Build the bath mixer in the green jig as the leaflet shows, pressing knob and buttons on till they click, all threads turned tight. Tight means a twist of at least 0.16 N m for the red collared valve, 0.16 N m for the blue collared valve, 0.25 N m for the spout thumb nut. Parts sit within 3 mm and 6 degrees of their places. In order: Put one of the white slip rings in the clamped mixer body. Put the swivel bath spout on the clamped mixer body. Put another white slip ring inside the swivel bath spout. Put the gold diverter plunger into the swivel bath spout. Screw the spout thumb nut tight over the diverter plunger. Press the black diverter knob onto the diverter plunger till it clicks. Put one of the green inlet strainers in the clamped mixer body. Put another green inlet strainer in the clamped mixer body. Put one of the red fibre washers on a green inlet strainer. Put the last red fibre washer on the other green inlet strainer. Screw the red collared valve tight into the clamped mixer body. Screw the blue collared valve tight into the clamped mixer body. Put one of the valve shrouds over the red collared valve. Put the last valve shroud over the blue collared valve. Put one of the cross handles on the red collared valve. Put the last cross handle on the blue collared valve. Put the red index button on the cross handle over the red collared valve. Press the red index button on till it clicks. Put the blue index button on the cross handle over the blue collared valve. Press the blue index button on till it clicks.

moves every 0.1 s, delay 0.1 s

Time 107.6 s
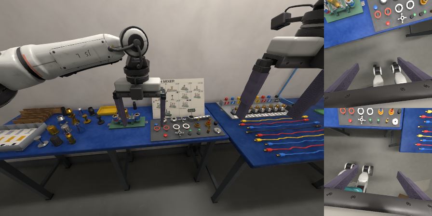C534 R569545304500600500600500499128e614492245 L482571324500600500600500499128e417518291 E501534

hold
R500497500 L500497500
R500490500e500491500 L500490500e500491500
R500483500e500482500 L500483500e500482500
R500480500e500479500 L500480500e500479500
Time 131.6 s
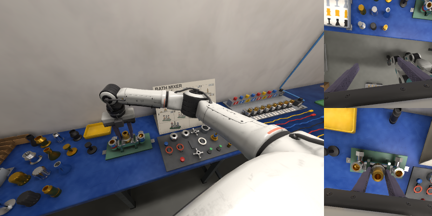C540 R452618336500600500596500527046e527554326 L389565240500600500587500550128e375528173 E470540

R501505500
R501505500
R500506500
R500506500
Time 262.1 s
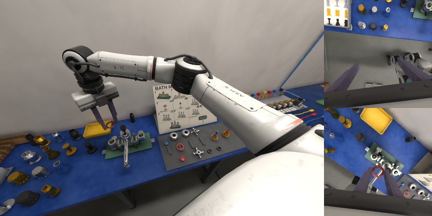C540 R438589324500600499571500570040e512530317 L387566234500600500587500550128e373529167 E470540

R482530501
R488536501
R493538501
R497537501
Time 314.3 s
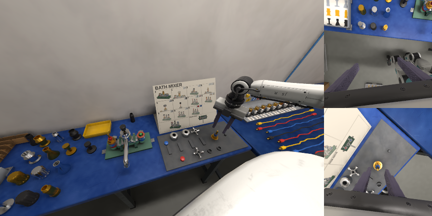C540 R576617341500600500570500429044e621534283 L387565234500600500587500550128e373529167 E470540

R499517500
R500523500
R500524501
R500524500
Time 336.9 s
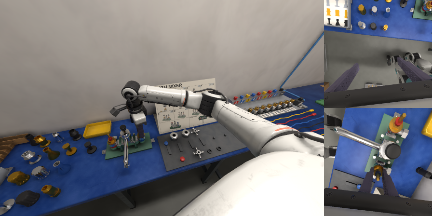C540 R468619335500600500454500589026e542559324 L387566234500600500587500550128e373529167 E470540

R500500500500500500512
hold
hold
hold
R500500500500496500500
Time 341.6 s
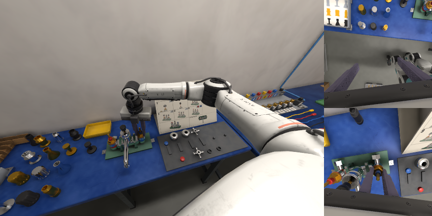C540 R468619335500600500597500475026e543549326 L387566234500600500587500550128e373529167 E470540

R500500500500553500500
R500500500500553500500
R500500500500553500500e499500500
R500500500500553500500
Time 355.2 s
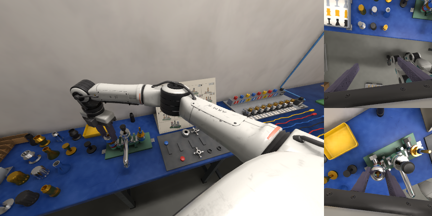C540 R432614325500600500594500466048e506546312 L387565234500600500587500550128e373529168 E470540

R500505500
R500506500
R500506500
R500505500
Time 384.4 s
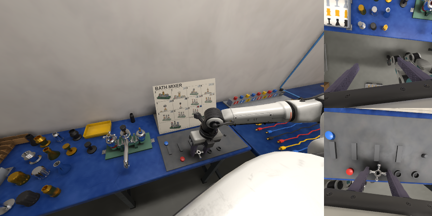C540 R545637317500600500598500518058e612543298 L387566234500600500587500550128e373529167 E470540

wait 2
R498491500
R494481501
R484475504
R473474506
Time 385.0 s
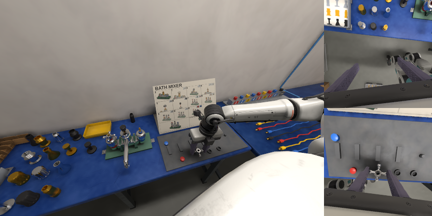C540 R542630317500600500598500518058e611543299 L388566234500600500587500550128e373529167 E470540

R464474509500499500500
R457474510
R453476511500498500500e462508532
R453478511e457503531
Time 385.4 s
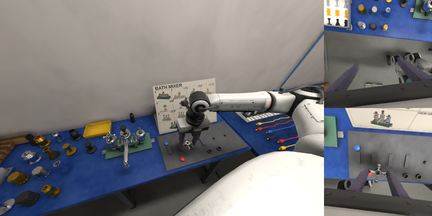C540 R524619322500600500598500520058e598547311 L387566234500600500587500550128e373529167 E470540

R453478511500498500500
R453478511500498501500
R452478511500498501500
R452478511500498501500
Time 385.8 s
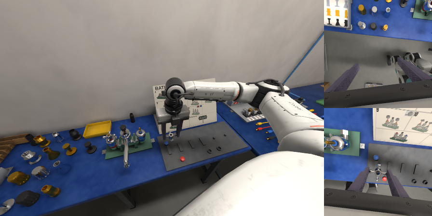C540 R503609327500600499597500522058e577547322 L388566234500600500587500550128e373529167 E470540

R452479511501498500500
R454480511501498500500
R457482510501498501500
R461485510500498501500
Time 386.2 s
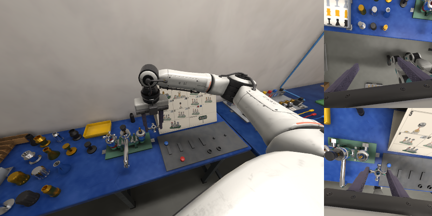C540 R482600331501600500597499525058e556544327 L387566234500600500587500550128e373529167 E470540

R466490509
R471496507
R480504505
R488510503
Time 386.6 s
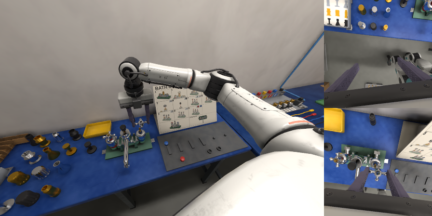C540 R470599335501600499596500526058e543543327 L387566234500600500587500550128e373529167 E470540

R495512501
R499510500
R500506500
hold
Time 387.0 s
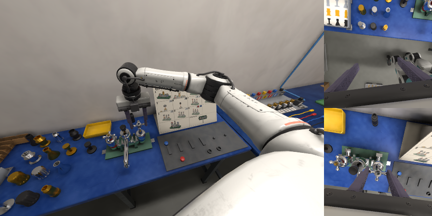C540 R468603335500600500596500526058e542544327 L388566234500600500587500550128e373529167 E470540

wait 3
R500500500
R500502500
R500504500
R500505500
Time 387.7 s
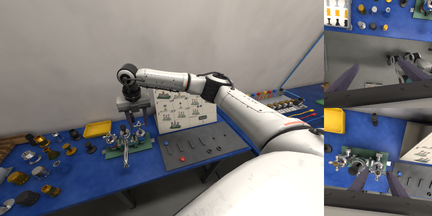C540 R468604335500600500596500526058e542545327 L387566234500600500587500550128e373529167 E470540

R501505500
R501505500
R500505500
R500505500
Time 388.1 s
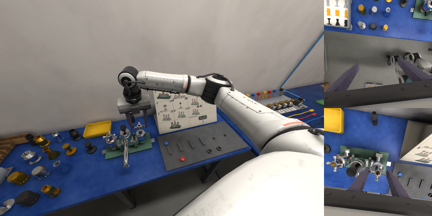C540 R468606335500600500596500526058e543546326 L387566234500600500587500550128e373529167 E470540

R500505500
R500505500
R500505500
R500505500
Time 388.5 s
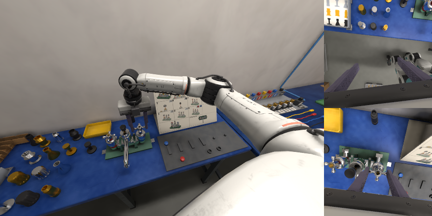C540 R468608335500600500596500526058e543547326 L387566234500600500587500550128e373529167 E470540

R500505500
R500505500
R500505500
R500504500
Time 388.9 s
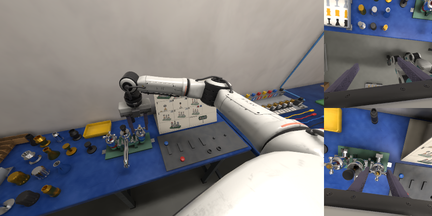C540 R468611335500600500596500526058e543548326 L387566234500600500587500550128e373529167 E470540

hold
hold
hold
R500500500500500500510
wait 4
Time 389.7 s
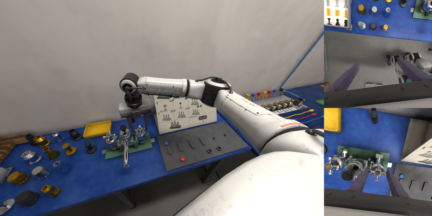C540 R468611335500600500596500526066e543548326 L387566234500600500587500550128e373529167 E470540

hold
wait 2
R500490499
R500480499
R504477498
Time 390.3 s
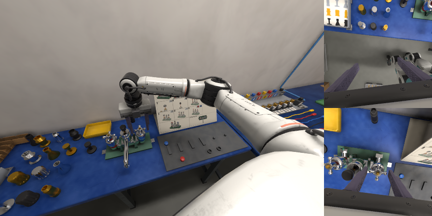C540 R468608335500600500596500526068e543546326 L387566234500600500587500550128e373529167 E470540

R511480495
R521486491
R531494486500500500500
R539504482
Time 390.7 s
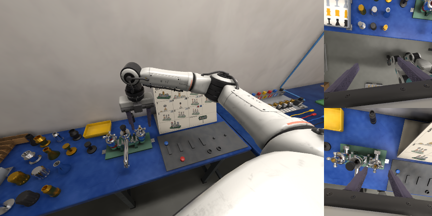C540 R475601332500600500596500526068e552544327 L388566234500600500587500550128e373529167 E470540

R544510480
R546514479
R546516479
R545518479
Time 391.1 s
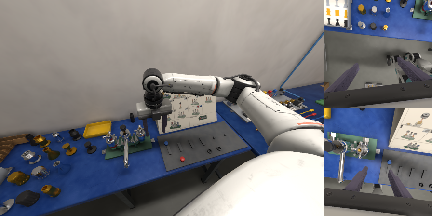C540 R494605323499600501596500527068e572547324 L387566234500600500587500550128e373529167 E470540

R545518479
R543520480
R539523482
R532525485
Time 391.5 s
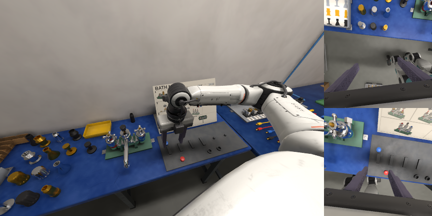C540 R514614314500600500596500526068e591548316 L388566234500600500587500550128e373529167 E470540

R524525489
R515524494
R507522497
R503517499
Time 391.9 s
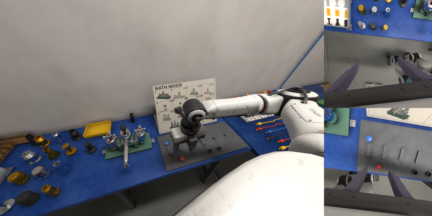C540 R523625310500600500596500526068e598550311 L387566234500600500587500550128e373529167 E470540

R501511500
R500505500
hold
hold
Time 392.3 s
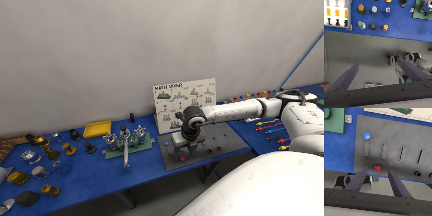C540 R523629309500600500596500527068e598551311 L387566234500600500587500550128e373529167 E470540

R500507500
R500514500
R500517500
R499516500
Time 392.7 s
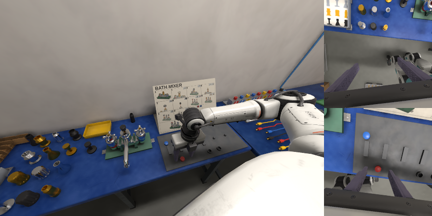C540 R523633309500600500596500527068e597553311 L388566234500600500587500550128e373529167 E470540

R500513500
R500508500
R500504500
hold
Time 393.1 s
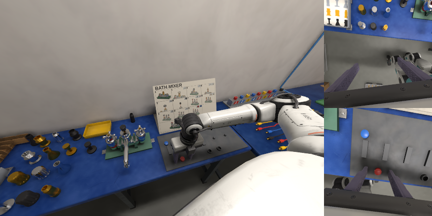C540 R523638309500600500596500527068e596554311 L388566234500600500587500550128e373529167 E470540

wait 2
R500500500500500500460
R500500500500500500460
R500500500500500500460
R500500500500500500460
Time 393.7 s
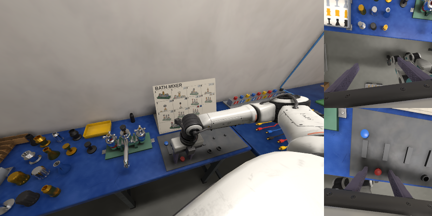C540 R523638309500600500596500527047e596554311 L387566234500600500587500550128e373529167 E470540

R500500500500500500463
hold
hold
hold
R499490500
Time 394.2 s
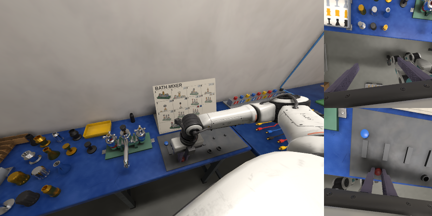C540 R523638309500600500596500527022e596554311 L387566234500600500587500550128e373529167 E470540

R498480501
R493471501e496488506
R487467502e489490510
R477466504
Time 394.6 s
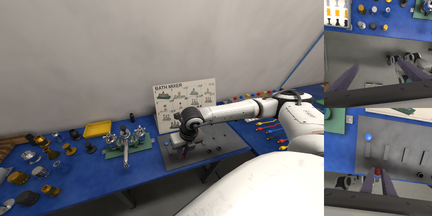C540 R520626310500600500596500526022e595551313 L387566234500600500587500550128e373529167 E470540

R469467505
R462470506
R457474507
R454477508
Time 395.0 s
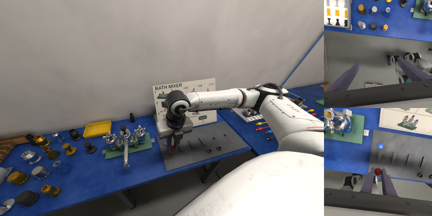C540 R504613313500600500596500526022e578550322 L387566234500600500587500550128e373529167 E470540

R453479508
R453480508
R453481507
R452480508
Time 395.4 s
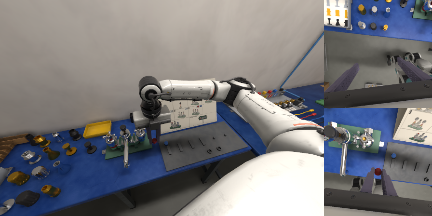C540 R483604316501600499596499526022e556547327 L388566234500600500587500550128e373529167 E470540

R452480508
R453480508
R453480508
R453480508
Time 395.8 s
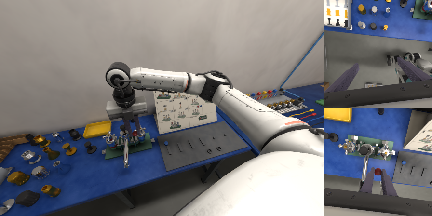C540 R462595320501600499596499526022e535542326 L388566234500600500587500550128e373529167 E470540

R453482508
R455486508
R458491508
R464500507
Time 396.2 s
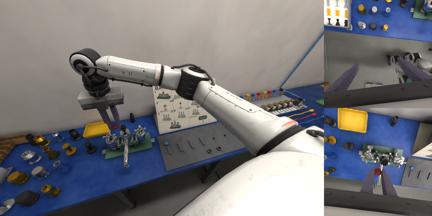C540 R442588323501600499596499527022e515536318 L387566234500600500587500550128e373529167 E470540

R471509506
R480519505
R488526503
R495527502
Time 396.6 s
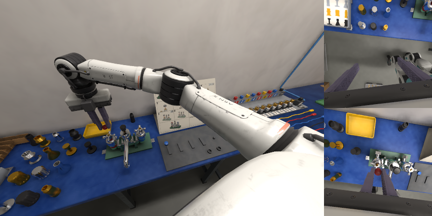C540 R433595324501600500596500527022e506537313 L388566234500600500587500550128e373529167 E470540

R499523501
R500517501
R500511500
R500506500
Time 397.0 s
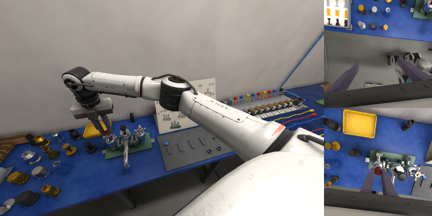C540 R432603325500600500596500527022e506541313 L387566234500600500587500550128e373529167 E470540

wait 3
R500500500
R500501500
R500502500
R500504500
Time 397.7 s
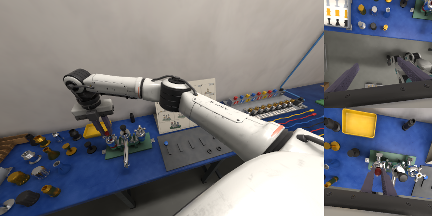C540 R432604325500600500596500527022e506542313 L387566234500600500587500550128e373529167 E470540

R500505500
R500505500
R500504500
hold
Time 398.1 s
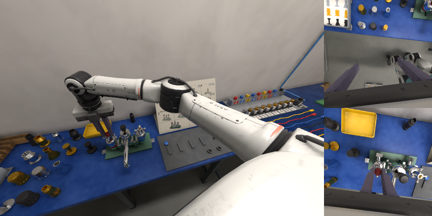C540 R432606325500600500596500527022e506543313 L387566234500600500587500550128e373529167 E470540

hold
hold
R500500500500500500511
hold
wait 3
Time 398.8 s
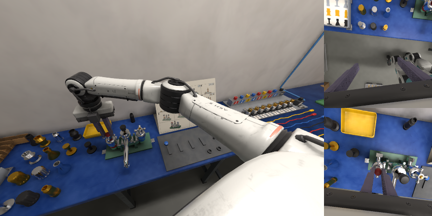C540 R432606325500600500596500527033e506543313 L387566234500600500587500550128e373529167 E470540

hold
R500497500
R500492500
R500489500
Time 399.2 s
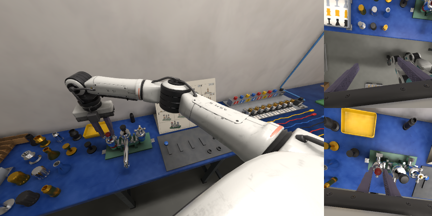C540 R432605325500600500596500527033e506542313 L387566234500600500587500550128e373529167 E470540

R500490500
R500493501
hold
hold
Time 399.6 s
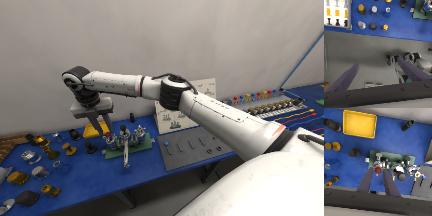C540 R432602325500600500596500526033e506540313 L387566234500600500587500550128e373529167 E470540

hold
R500500500500500500467
hold
hold
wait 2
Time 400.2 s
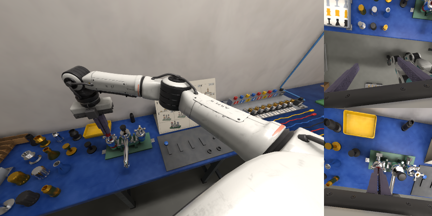C540 R432602325500600500596500526000e506540313 L387566234500600500587500550128e373529167 E470540

hold
R500501500
R500504500
R500506500
R500506500
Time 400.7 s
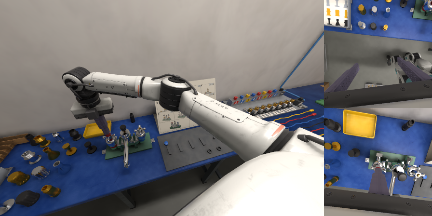C540 R432603325500600500596500526000e506541313 L387566234500600500587500550128e373529167 E470540

R500506500
R500507500
R500509500
R500512500
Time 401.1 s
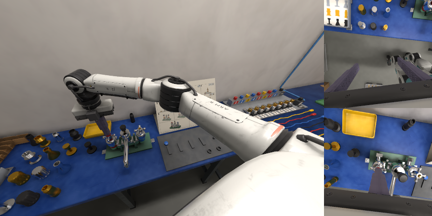C540 R432604325500600500596500526000e506542313 L388566234500600500587500550128e373529167 E470540

R500514500
R500516500
R500517500
hold
